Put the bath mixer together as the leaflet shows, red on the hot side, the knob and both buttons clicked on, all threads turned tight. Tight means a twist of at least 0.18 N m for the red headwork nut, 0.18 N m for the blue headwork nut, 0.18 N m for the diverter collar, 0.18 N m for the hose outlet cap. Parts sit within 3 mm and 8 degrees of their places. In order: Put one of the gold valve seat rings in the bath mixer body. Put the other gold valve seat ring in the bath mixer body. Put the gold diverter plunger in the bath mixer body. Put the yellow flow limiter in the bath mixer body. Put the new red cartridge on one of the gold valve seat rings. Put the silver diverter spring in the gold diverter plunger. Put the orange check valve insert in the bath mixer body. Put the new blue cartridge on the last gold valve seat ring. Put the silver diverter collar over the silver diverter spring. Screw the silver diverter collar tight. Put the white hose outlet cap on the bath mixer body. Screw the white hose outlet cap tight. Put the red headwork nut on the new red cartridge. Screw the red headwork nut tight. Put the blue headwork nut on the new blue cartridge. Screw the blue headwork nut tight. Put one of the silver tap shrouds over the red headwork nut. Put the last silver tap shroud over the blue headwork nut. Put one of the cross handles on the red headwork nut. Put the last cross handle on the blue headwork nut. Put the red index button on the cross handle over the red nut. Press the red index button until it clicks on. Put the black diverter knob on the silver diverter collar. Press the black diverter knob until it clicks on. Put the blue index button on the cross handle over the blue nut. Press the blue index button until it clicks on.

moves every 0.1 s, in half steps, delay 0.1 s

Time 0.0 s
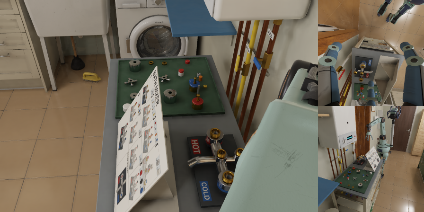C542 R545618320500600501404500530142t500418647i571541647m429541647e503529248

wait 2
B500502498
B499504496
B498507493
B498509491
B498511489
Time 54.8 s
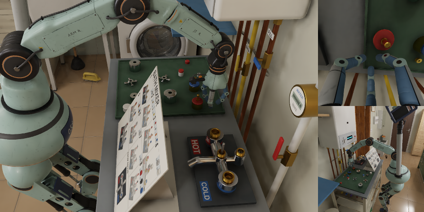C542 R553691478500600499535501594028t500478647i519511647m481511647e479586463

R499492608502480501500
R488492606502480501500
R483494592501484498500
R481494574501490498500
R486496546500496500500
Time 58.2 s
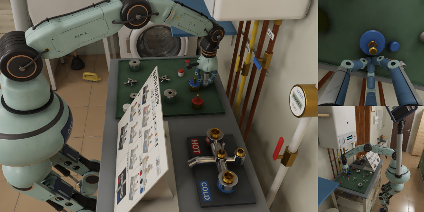C542 R550697512500600500516500599002t500492645i508504645m492505645e478599480

R499472494
R501466477501502498500
R505470450501504498500
R506482424500508500500
R508496406499512502500
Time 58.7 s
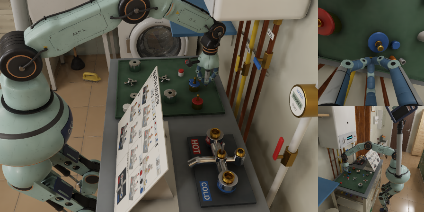C542 R550691506501600501517499598002t500491645i508504645m492505645e477592477

R513504400499514502500
R517506398500516500500
R518506399500518500500
R517506400500518500500
R521506401500516500500
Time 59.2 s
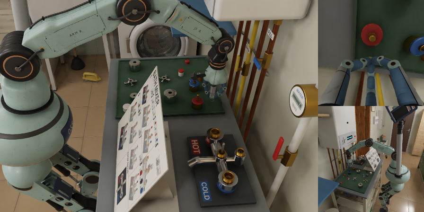C542 R554691480500600501531499595002t500491645i508504645m492505645e479588463

R525506399500514500500
R524506400498514499500
R524502400498512499500
R523494402
R523486402500502500500
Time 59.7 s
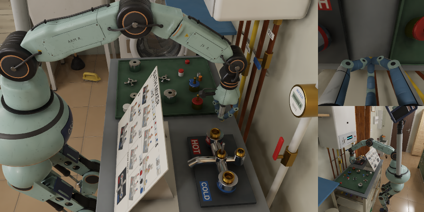C542 R560692452501600501543499590002t500491645i508504645m492505645e482592450

R521474405
R516460409
R511448413
R508446414
R503446415
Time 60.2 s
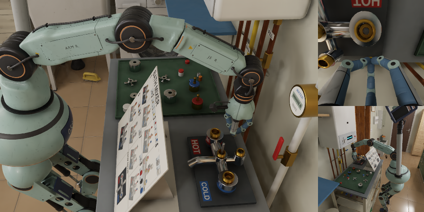C542 R565684427501600501544499590002t500491645i508504645m492505645e483595437

R498446414
R496452425
R493464439
R494478462
R497490486
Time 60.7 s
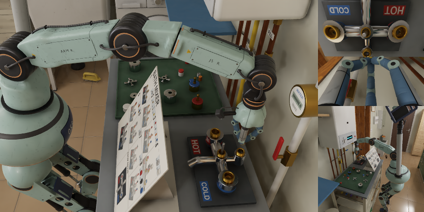C542 R564671406501600501544499590002t500491645i508504645m492505645e481595426

R499498497
hold
hold
R501514503499500502500
R501528503
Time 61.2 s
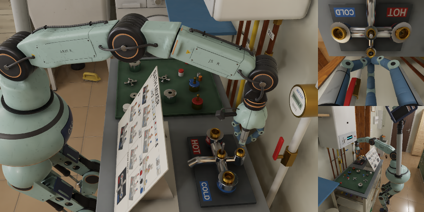C542 R564669404501600500544499590002t500491645i508504645m492505645e481594426

R501536503
R500534500
R500526500
R500518500
R500510500
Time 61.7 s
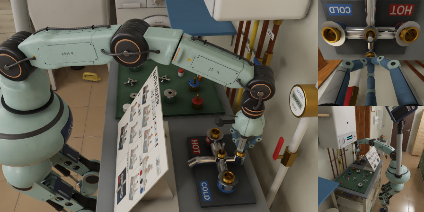C542 R564678404500600500544500590002t500491645i508504645m492505645e482598426

hold
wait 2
Rt500507496i489494493m511494493
Rt500496499i500500498m500500498
Rt500484501i513508501m487507501
Rt500480502i518511502m483510502
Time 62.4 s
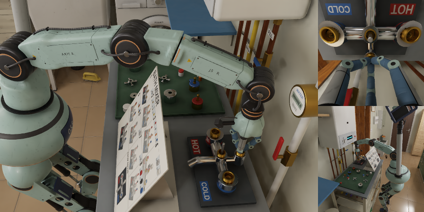C542 R564678404500600500544500590002t500491644i508504644m492504644e482599426

Rm484510503
Rm492505502
hold
hold
R497488505
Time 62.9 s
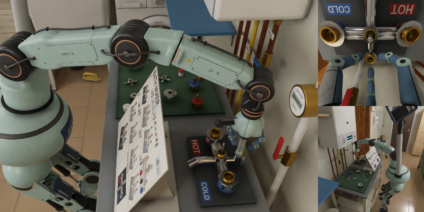C542 R564678404500600500544500590042t500471646i525515646m475514647e482599426

R489464512
R474452531
R452454552
R438476569
R435504577
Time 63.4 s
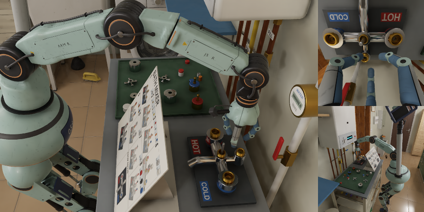C542 R558670411500600500544500590043t500471646i526515646m475515647e477583430

R437526578
R440536578
R443538577
R444536583
R449526586
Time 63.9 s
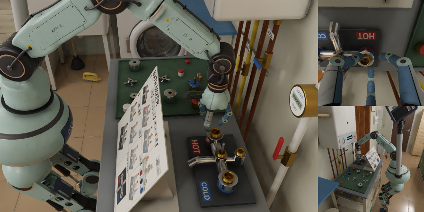C542 R542676432500600500544500590043t500471646i526515646m475515647e469567440

R450516592
R456510593
R461508597
R465508597
R471508599
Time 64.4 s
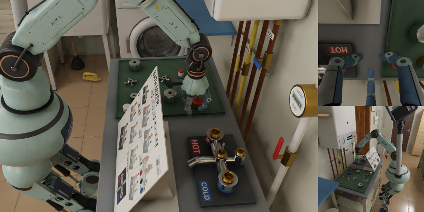C542 R529681457500600500544500590043t500471646i526515646m475515647e465561452

R477508601
R483510602
R491508603
R494508605500500500500
R498510603
